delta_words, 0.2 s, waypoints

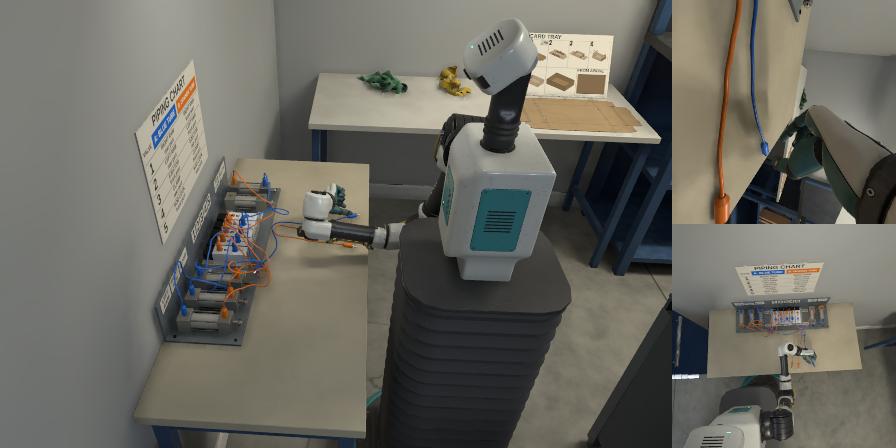R 47 962 1312, 72 60 35, -44 1 90, 14, tips 15 27 124, 15 67 126, 7 44 74, -10 41 66, -22 39 60. Base. Camera 1864, 1 61 79, 100 -2 0

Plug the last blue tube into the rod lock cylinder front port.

R down 1t500500500i499500500m500500499r500500499l500500500 B500500500
